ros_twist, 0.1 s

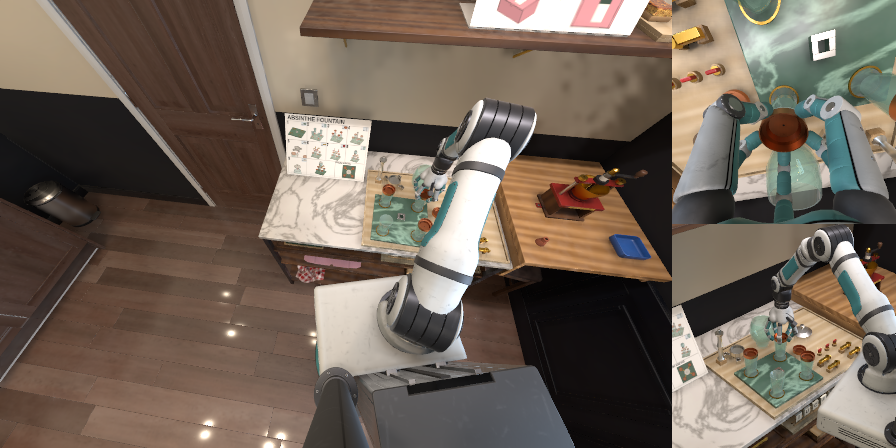R 576 -297 993, 0 1 -100, 99 10 0, 53, tips 0 -35 146, 33 -11 146, 20 28 146, -20 28 146, -33 -11 146. Base. Camera 10 176 1792, 50 -6 -86, -13 -99 0

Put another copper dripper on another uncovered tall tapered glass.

twist: {linear: {x: 0.000, y: 0.000, z: 0.000}, angular: {x: 0.00, y: 0.00, z: 0.00}}
gripper: {position: 0.038}
thumb: {thumb_x: 0.000, thumb_y: 0.000, thumb_z: 0.000}
index: {index_x: 0.000, index_y: 0.000, index_z: 0.000}
middle: {middle_x: 0.000, middle_y: 0.000, middle_z: 0.000}
ring: {ring_x: 0.000, ring_y: 0.000, ring_z: 0.000}
little: {little_x: 0.000, little_y: 0.000, little_z: 0.000}
cmd_vel: {linear: {x: 0.000, y: 0.000}, angular: {z: 0.00}}
